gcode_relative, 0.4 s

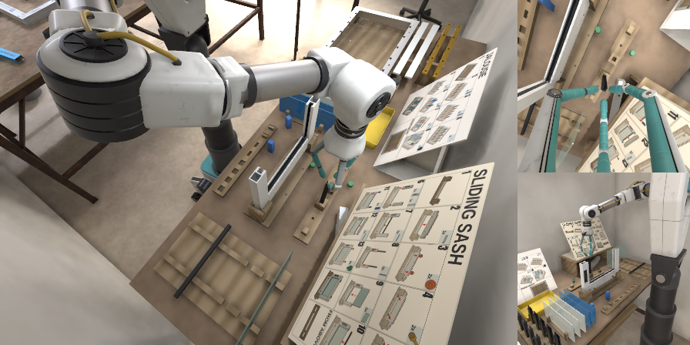R 575 -180 1001, 0 0 -100, 100 -7 0, 24, tips 0 -18 200, 16 9 200, -16 10 200. Base. Camera 610 -532 1590, -31 40 -86, 86 51 -7

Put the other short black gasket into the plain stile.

G91 G1 X-0.1 Y0.1 Z-4.1
